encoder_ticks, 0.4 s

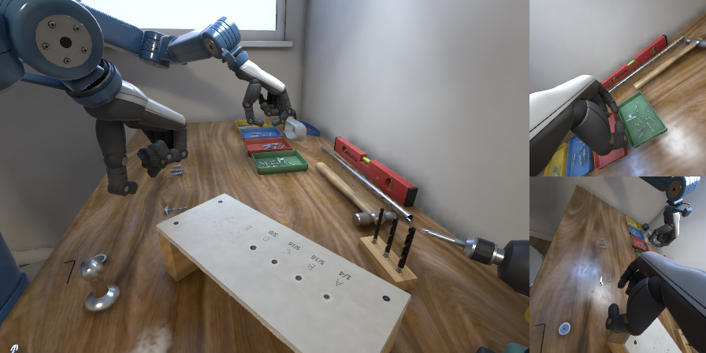R joints 6 64 -11 126 82 -69 -27, 523 -320 125, -2 0 -100, 45 89 -1, 26, tips 23 31 158, 24 94 157, 9 62 105, -14 57 94, -30 55 85. L joints 65 22 -72 91 34 -80 64, 827 0 125, 0 -1 -100, -100 1 0, 10, tips 25 -44 154, 25 -89 157, 9 -62 105, -14 -57 94, -30 -55 84. Torso joints 372. Camera 641 -797 361, 20 87 -45, 98 -22 1
2112,2771,1926,3481,2985,1261,1740,26,23,31,158,24,94,157,9,62,105,-14,57,94,-30,55,85,2788,2299,1223,3085,2431,1138,2780,10,25,-44,154,25,-89,157,9,-62,105,-14,-57,94,-30,-55,84,372

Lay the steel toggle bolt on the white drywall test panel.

2212,2672,1791,3403,2993,1196,1546,13,24,42,155,24,89,157,8,61,106,-14,58,94,-30,55,85,2789,2298,1224,3083,2434,1136,2778,10,24,-44,154,25,-89,157,9,-62,106,-14,-57,93,-30,-55,84,372
